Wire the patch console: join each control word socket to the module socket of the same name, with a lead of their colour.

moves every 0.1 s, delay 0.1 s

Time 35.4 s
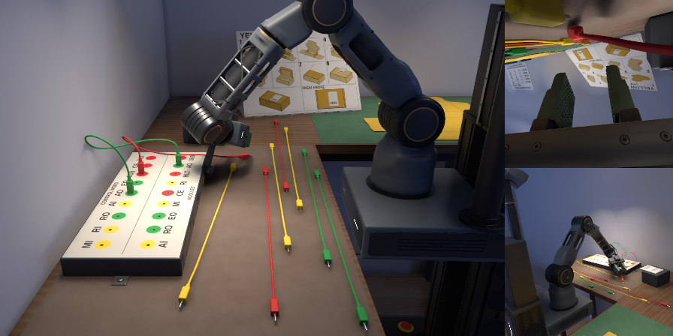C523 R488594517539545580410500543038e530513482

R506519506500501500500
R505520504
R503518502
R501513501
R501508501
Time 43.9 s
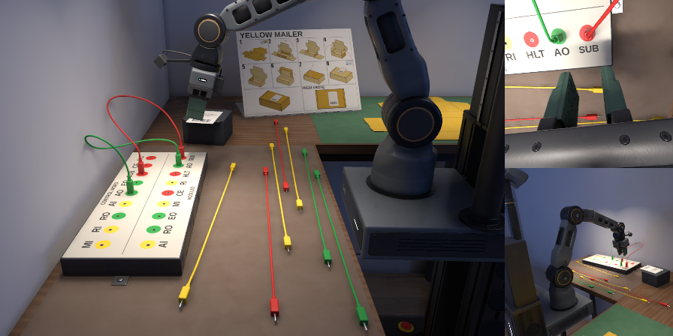C523 R463573501479598498489500599028e553498491

R529492519507476479500
R531499522509475479500
R532504524511475480500
R531508524513475481500
R529510523515476482500
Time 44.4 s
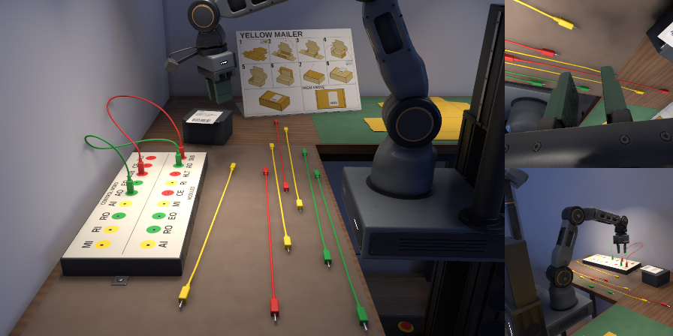C523 R480568513519597515441499581028e552498492

R527512523517476484500
R526514523518475485500
R524515523519475487500
R522517522520475489500
R521518520521475491500
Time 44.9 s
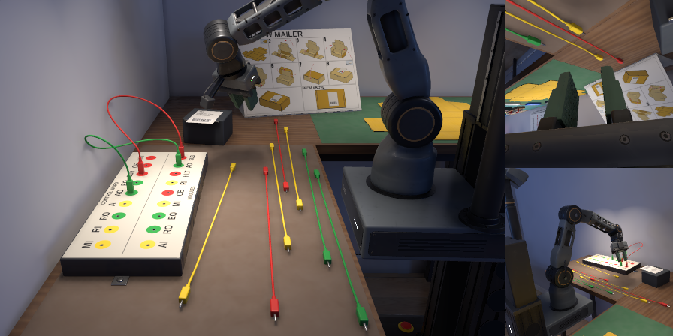C523 R494575525528578556411499545028e557497489

R520519519522475493500
R519522519522476495500
R519526519520478497500
R515530514512485499500
R511530509505493500500
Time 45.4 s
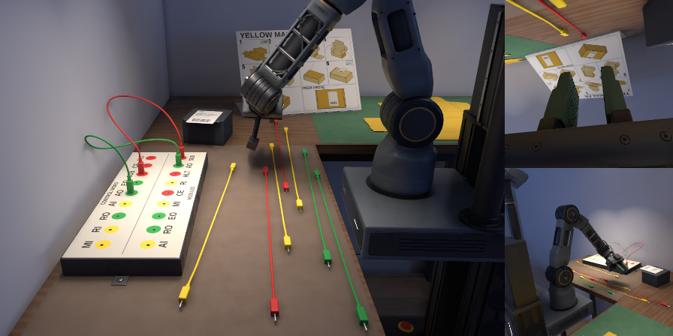C523 R506587536502548588400500503028e556497489

R506518504
hold
R500500500
hold
hold
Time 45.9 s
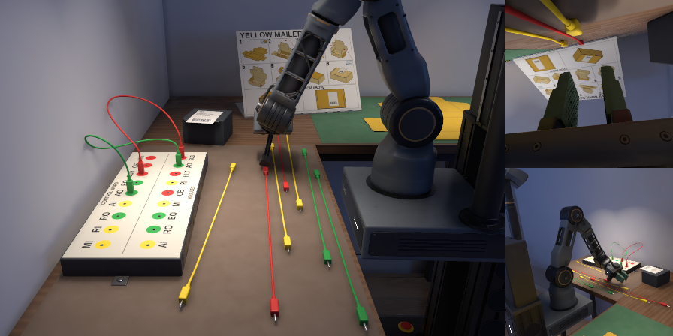C523 R508594537499546589400500499028e552498489

hold
R502511503
R504521504
R503523503
R501518501
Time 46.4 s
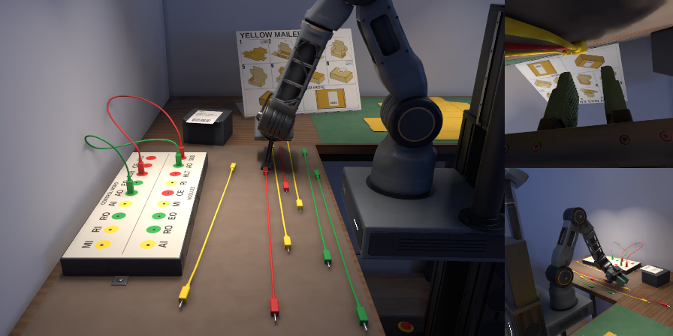C523 R509601538499546589400500499028e546501490

R500510500
R500503500
hold
R500500500500500500472
hold
hold
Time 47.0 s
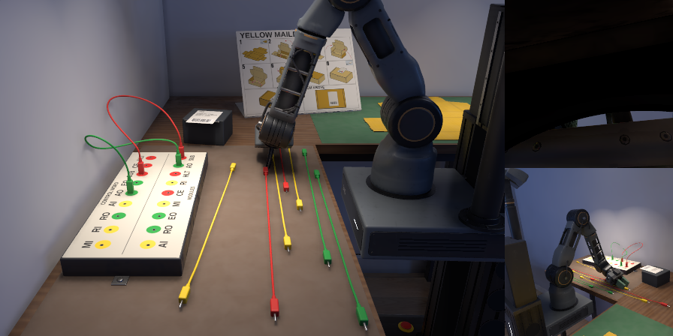C523 R509604539499546589400500499027e543503491

hold
hold
hold
hold
hold
R500485494500501500500
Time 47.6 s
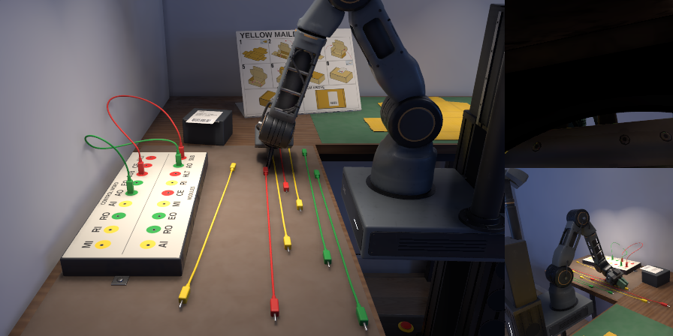C523 R509604539499546589400500499011e543503491

R499469486499502500500
R497460477494507500500
R492456471488513501500
R486459467482518502500
R482465465478521504500
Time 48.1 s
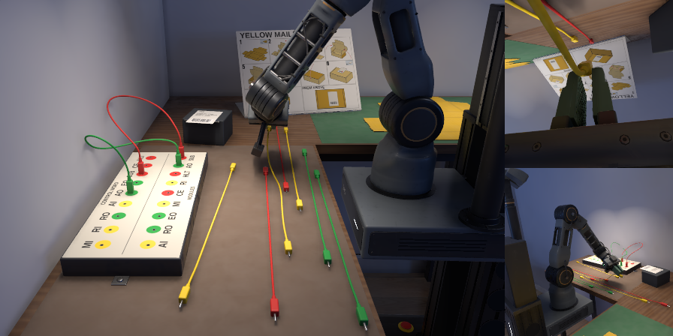C523 R505583525514560579402499518011e561495487

R477469463477523506500
R474473462477524508500
R470476461478524510500
R467478461479524512500
R465480461481523514500
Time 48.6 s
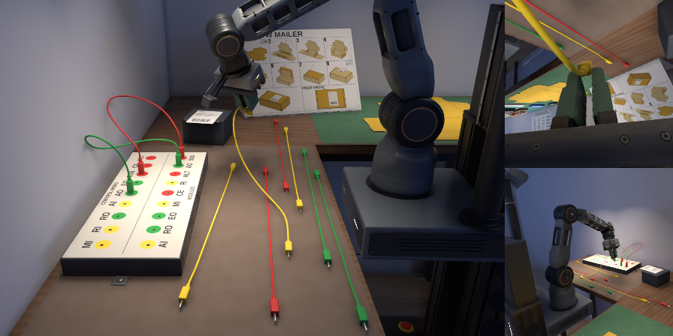C523 R492569506527587542416499555011e559496487

R463481461482524516500
R462483461483524517500
R461484460484524519500
R461487458486524521500
R463492457488524522500
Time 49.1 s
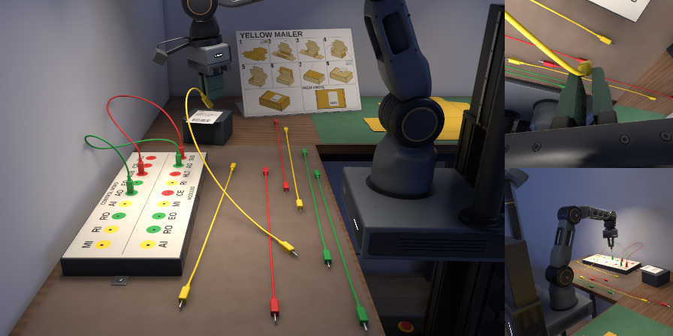C523 R469558482501600501453499588011e553498485

R474507461491524522500
R485524465492524523500
R496540475494522523500
R501551486497520520500
R499557493498514513500
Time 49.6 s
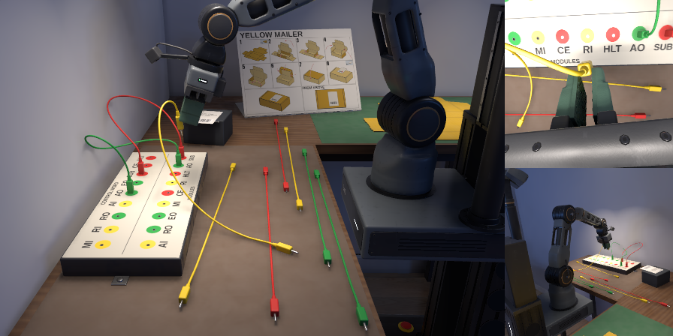C523 R462570466464593497490499599011e559496483

R495556497499506507500
R488543500
R484524500
R488510501
hold
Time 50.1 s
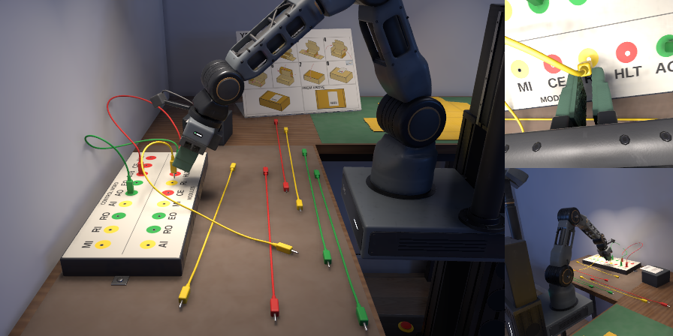C523 R456592465455589500499499600011e549500480

hold
hold
hold
R502502500
R504505500
R501505500
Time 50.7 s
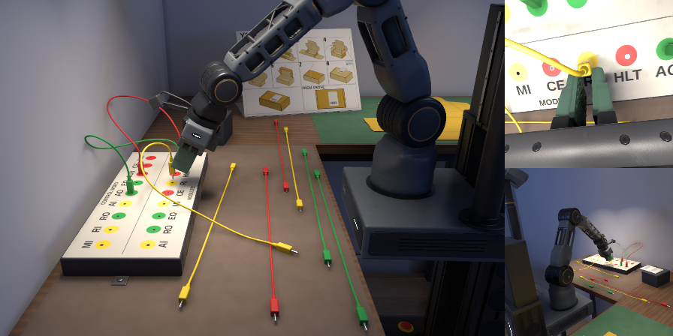C523 R457593465455589500499499600011e549500480

R496503500
R494503500
R495503500
R497502500
hold
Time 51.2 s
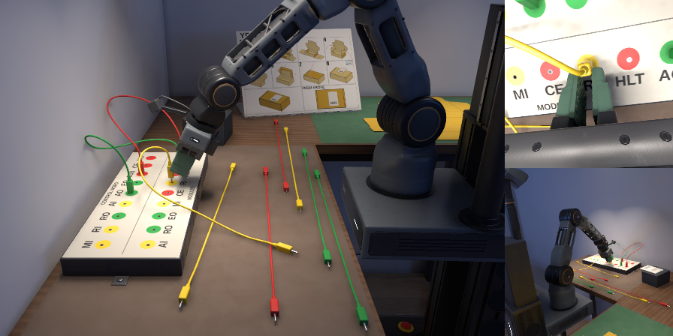C523 R456594465455589500499499600011e547501479

R499504500
R501506500
hold
hold
hold
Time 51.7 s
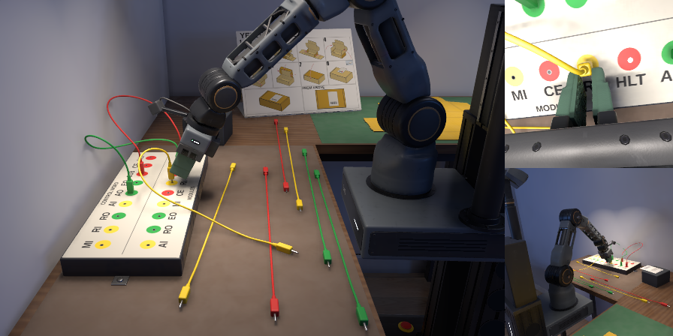C523 R456595465455589500499499600011e547501479

R501507500
R502511500
R501515500
R500517500
R500516500
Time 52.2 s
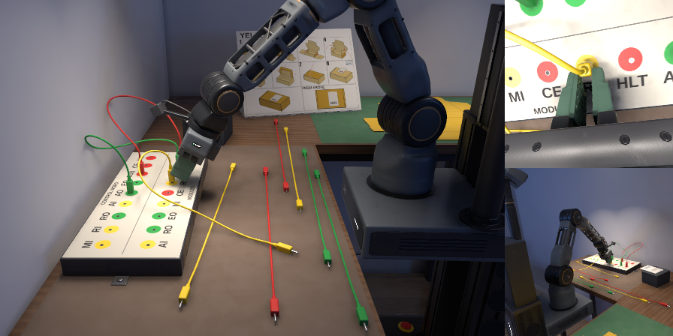C523 R456597465453588500499500600011e546502479

R500511500
R500505500
R500499500
R500498500
hold
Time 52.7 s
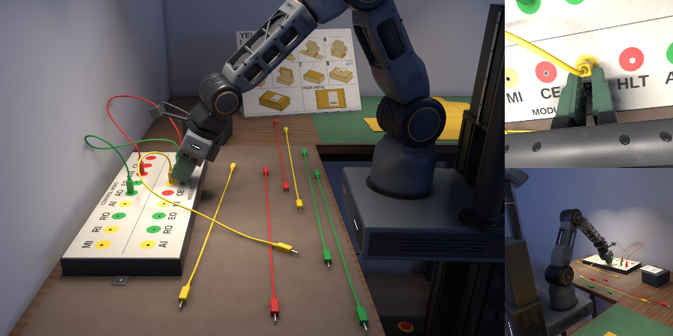C523 R456598465455589500499499600011e546502479

hold
R500498500499500500510
hold
hold
hold
